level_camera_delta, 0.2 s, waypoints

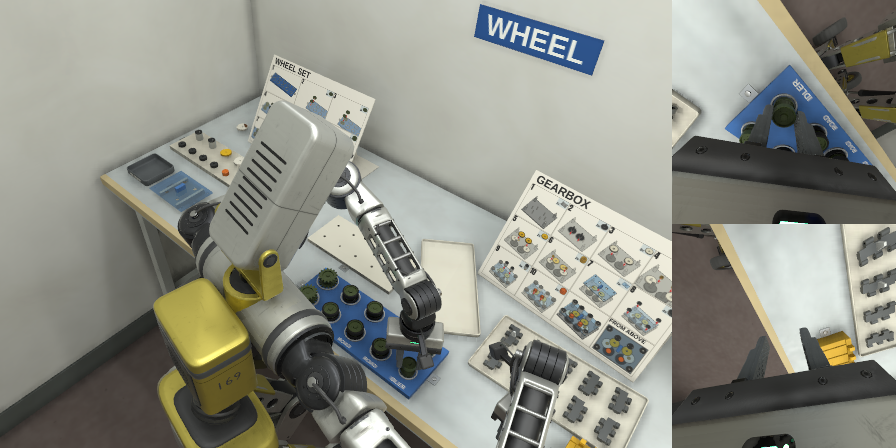R 320 924 454, 0 100 0, 78 0 63, 44. L 160 994 635, -1 100 0, -99 -1 13, 31. Base. Camera 1045, 0 68 73, 100 0 0

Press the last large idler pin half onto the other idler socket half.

R500500500500500500500 L500509500500500500470 B500500500
